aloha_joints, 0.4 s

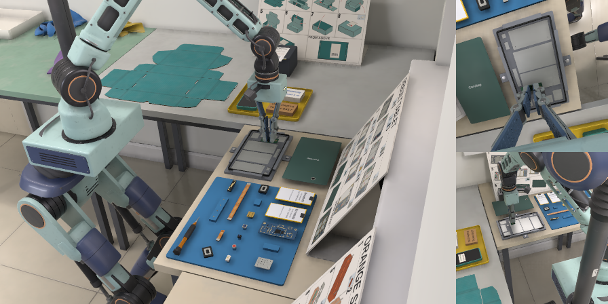R joints -52 39 -34 102 28 48 95, 476 223 829, 0 -1 -100, -100 0 0, 8. Torso joints 283. Base. Camera 889 -959 1642, -35 75 -57, 93 37 -8
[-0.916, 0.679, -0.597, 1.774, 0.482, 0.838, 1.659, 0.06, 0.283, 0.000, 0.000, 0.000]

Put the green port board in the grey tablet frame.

[-0.984, 0.712, -0.576, 1.745, 0.495, 0.833, 1.746, 0.04, 0.283, 0.000, 0.000, 0.000]
